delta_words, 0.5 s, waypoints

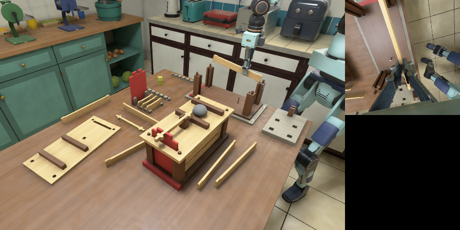R 358 446 964, 0 100 -1, 62 1 78, 7. Base. Camera 625, 0 60 80, 100 0 0

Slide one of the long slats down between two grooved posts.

R left 2 down 4 away 3 tipnear 5 tipright 7 close 7 B500500500
